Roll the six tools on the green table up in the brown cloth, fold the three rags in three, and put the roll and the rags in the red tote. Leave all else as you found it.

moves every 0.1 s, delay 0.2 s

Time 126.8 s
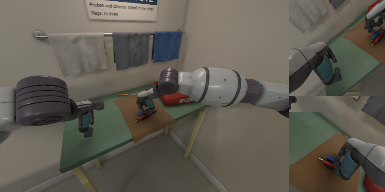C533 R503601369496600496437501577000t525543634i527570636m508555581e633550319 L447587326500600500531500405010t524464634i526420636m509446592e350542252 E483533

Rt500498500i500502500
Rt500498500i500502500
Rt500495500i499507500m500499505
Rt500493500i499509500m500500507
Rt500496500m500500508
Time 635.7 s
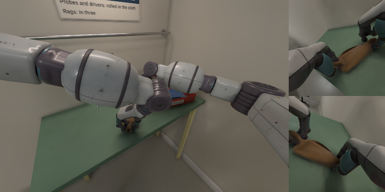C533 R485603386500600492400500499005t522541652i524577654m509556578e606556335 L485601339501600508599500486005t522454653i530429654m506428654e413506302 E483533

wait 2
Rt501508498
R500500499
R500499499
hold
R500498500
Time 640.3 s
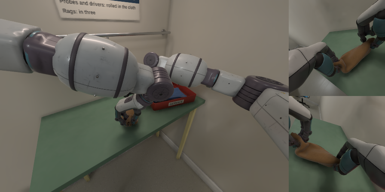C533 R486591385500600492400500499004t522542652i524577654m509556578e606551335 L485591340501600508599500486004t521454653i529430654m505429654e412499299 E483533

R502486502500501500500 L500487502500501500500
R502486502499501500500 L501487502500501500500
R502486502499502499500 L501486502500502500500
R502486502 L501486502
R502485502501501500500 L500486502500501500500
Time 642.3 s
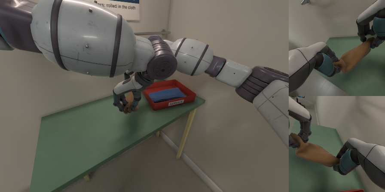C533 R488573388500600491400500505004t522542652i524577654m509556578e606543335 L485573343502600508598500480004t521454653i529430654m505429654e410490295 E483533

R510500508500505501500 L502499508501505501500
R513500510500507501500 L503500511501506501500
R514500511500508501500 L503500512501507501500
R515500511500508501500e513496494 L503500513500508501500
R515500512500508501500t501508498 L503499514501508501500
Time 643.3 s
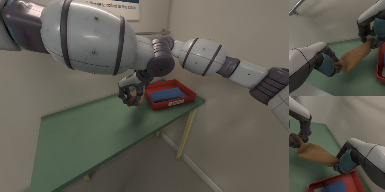C533 R502573399494600492404497529004t521542652i524577654m509556578e617542330 L488573356501600509591503459004t522454653i529430654m505429654e412491296 E483533

R517500513501507500500 L505499516501507501500
R517500513501508500500 L505500517501507500500
R516500513500508501500 L505500518501508500500
R516500513500508501500 L505500518501508501500
R517499513501508501500 L506499518502507501500
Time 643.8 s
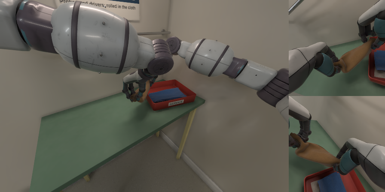C533 R510573406492600494410496543004t521542652i524576654m509556578e622543327 L491573365501600509584504446004t522454653i529430654m505429654e414492297 E483533

R517499513501508501500e510495494 L507500518502507500500
R516500513501508501500 L506500519501508500500e504501502
R516500513501508500500 L506500519501508501500
R517499513501508500500 L506498520502507501500
R517500513501508501500 L507500520501507500500
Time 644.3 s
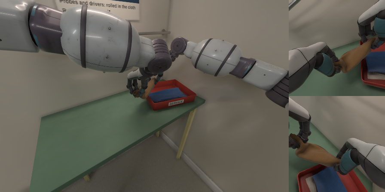C533 R519573412490599496417494555004t521542652i524576654m509556578e626541324 L494573375501599510576506436004t522454653i529430654m505429654e417493299 E483533

R517500514501508501500 L507499521501508500500
R516500514501508501500 L507500520501508501500
R516499513501508501500 L507500520502507500500
R517500512501508500500 L508500521502507500500e505503503
R517500513501507500500 L508499521502508500500e507501503
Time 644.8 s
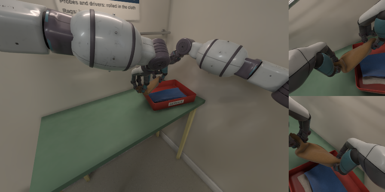C533 R527573419488599498425492565004t521542652i524576654m509556578e629541322 L498573384501599511568508427004t522454653i529430654m505429654e419495301 E483533

R516500513501508501500 L508499521501508501500
R516500513501508501500 L508500521501507501500
R516500513501508500500 L508500522502507500500
R516501513501508500500i501491498 L508501522502508500500
R516501513501508500500 L508501522501508500500
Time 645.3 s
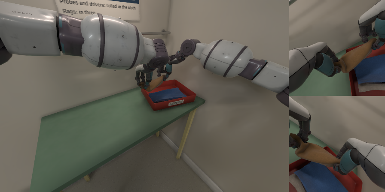C533 R536574427487599501436491576004t521542652i524576654m509556578e631542320 L503573397501599513556510418004t522454653i529430654m505429654e424499303 E483533

R516501513501508501500 L509501522501507500500
R516501513501508501500e504497497 L510501523502507500500e510506505
R516502513501508500500t502509498e503496498 L509502522502508500500e510505505
R516501513501508500500 L509501522502508500500
R515502512501508500500 L509502523502507500500
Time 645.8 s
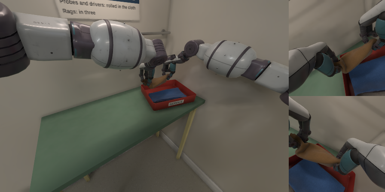C533 R545574434487599505448489584003t521542652i524576654m509556578e633541319 L507574409502599514544511411004t522454653i529430654m505429654e429503306 E483533

R515503513501508500500i502490497 L509503524502507500500
R516504513501508500500 L511503523501508500500
R516504513501508500500 L510503523501508500500e510520508
R515503512501508500500 L510503523502507500500e508525508
R513503511501507500500 L509505521502506500500e508529508
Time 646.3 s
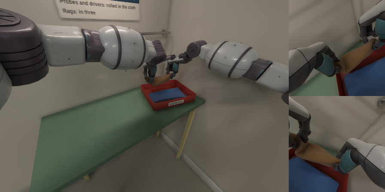C533 R553576440487599507460488591003t521542652i524576654m509556578e633541319 L513575421504599514532512406003t522454653i529430654m505430654e435510310 E483533

R511502510502506500500 L507503518502505500500e506526506
R508501507501504500500 L505502513502504500500e504520504
R505501504501503500500 L503502508501503500500e503515503
R502500502 Le500508501
L500500501
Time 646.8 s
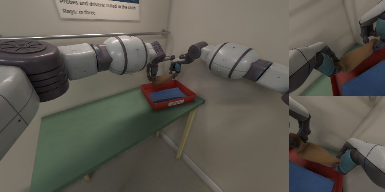C533 R558577445487599510469486594003t521542652i524576654m509556578e633541319 L516577430505599515524514404003t523454653i529430654m505430654e439522313 E483533

L500500500501500499500
hold
hold
hold
hold
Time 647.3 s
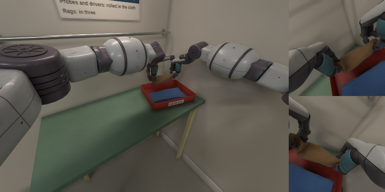C533 R559577445487599511469486594003t521542652i524576654m509556578e634541319 L516577430505599516524514404003t523454653i529430654m505430654e438523313 E483533

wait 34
R500501500 L500501500
R500502501 L500502500e500509502
R500504501501500501500 L500504501501500501500e500512502
R499506502502500501500 L499506502502500501500e499513502
R499508502502500501500 L500507503502500501500e498513500
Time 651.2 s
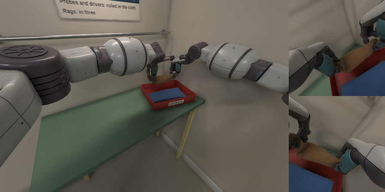C533 R559578445487599511469486594003t521542652i524576654m509556578e634542319 L516578430505599516524514404003t523454653i529430654m505430654e438525313 E483533

R499509502502500501500 L499509503502499500500e499515501
R499509503503500501500 L499509503503499500500e498516501
R499509503503500501500 L499510502503499501500e499513501
R499509502503500501500 L500510501503500501500e499509501
R500509501503500501500 L500508501503500501500e498507500
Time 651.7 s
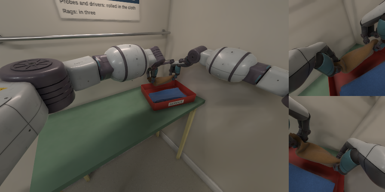C533 R558582447486598515470481593003t521542652i524576654m509556578e634544318 L516582432504598520524519405003t523454653i529430654m505430654e437533314 E483533

R500510499503500501500 L500509500504499501500e498507500
R499510499503500501500 L500510499504499501500
R500509499504500501500 L500510499503500501500
R501510499504500501500 L500510499503500501500e499513501
R501510498503500502500 L501509499503499501500e499517500
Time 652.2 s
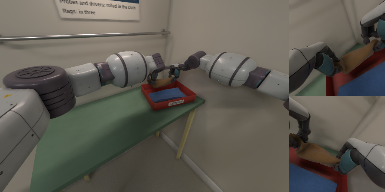C533 R558586447484597520470476592003t521542652i524576654m509556578e636546316 L516586432502597526525524406003t522454653i529430654m505430654e437535314 E483533

R500509499503500502500 L501510499503499501500e498516499
R500509499 L500508499503499500500
R500509498502500500500 L500509499503499500500
R500508498502500501500 L500508499
R500508498502500501500 L501508498502500501500
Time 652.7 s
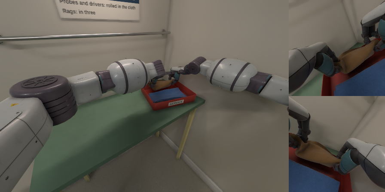C533 R558592447482595525471471591003t521542652i524576654m509556578e638549314 L516592432501595531526530408003t522454653i529430654m505430654e435543313 E483533

R501508499502500501500 L501508498502500501500
R501508499 L501508498502499501500
R501507499502500500500 L500507499
R500506499e502499498 L501506499
R500504499 L500505499501500500500
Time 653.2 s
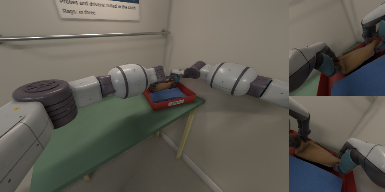C533 R558596446481594528471467590003t521542652i524576654m509556578e640551312 L516596431499594534527533410003t522454653i529430654m505430654e435545313 E483533

R500502499 L500503499e498508499
Le500508500
hold
hold
hold
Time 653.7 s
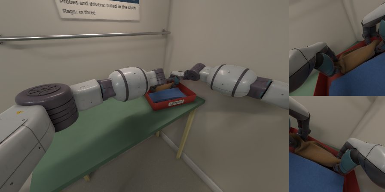C533 R558598446482594529471466590003t521542652i524576654m509556578e640551312 L516598431499594535527534410003t522454653i529430654m505430654e435548313 E483533

R500500500
L499500500
L498501499
R500501500 L497501499
L497501499
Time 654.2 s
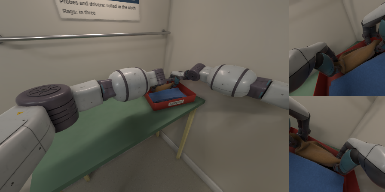C533 R558598446482594529471466590003t521542652i524576654m509556578e640551312 L516598431499594535527534410003t522454653i530430654m505430654e435548313 E483533

L497500499i500507498
Rt501504499i500495499m500500504 L498500499t500493498i500504499m501501500
R500500500t501499500i500499500m500499507 L498500499t499498499i500501499m501500500
R501500499499500500500t501492501i499506500m499499512 L499501499499500500500t499506500i500495500m500495500
Rt500488501i498511500 L499500499498500500500t499508500i500493500m500493500
